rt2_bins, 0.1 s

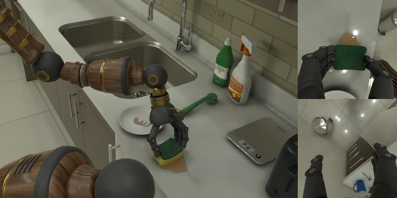R 699 -237 1114, 0 0 -100, 0 100 0, 126, tips 0 -75 145, 23 74 147, 0 74 147, -23 74 147. L 682 273 947, 31 -26 -91, -64 -76 0, 74, tips 0 51 145, 23 -39 147, 0 -41 147, -23 -42 147. Camera 783 -490 1680, -18 79 -58, 97 25 4

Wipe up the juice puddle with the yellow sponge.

0 128 128 128 128 128 128 0 128 128 128 128 128 128 128 128 128 128 128 128 128 127 124 128 128 128 135 128 128 128 128 128 128 128 128 128 128 128 128
